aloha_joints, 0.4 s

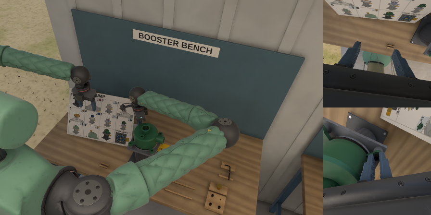R joints 86 39 -101 109 -95 83 125, 698 -114 941, -7 -7 -100, 80 59 -10, 11. L joints 101 47 -106 125 91 -79 77, 617 147 1062, 0 0 -100, -1 -100 0, 68. Torso joints 753. Base. Camera -151 -510 1997, 68 22 -70, 34 -94 4
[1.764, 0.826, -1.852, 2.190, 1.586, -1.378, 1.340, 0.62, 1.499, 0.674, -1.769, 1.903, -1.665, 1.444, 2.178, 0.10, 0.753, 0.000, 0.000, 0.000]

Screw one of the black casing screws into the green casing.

[1.765, 0.826, -1.851, 2.190, 1.587, -1.379, 1.340, 0.62, 1.492, 0.674, -1.762, 1.900, -1.665, 1.454, 2.682, 0.00, 0.753, 0.000, 0.000, 0.000]
